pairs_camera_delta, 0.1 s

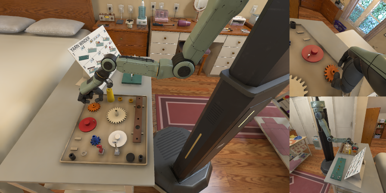R -292 32 775, -5 71 70, -97 12 -19, 12, tips 22 34 128, 23 79 130, 8 52 90, -13 48 80. Base. Camera 630, 5 -71 -70

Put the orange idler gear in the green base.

position x=-1 y=+14 z=+14 rotation rx=+0.0 ry=-0.1 rz=+0.1 grip=+1 thumb thumb_x=+0 thumb_y=+0 thumb_z=+0 index index_x=+0 index_y=+0 index_z=+0 middle middle_x=+0 middle_y=+0 middle_z=-1 ring ring_x=+0 ring_y=+0 ring_z=-1 | base forward=+0 left=+0 turn_left=+0.0
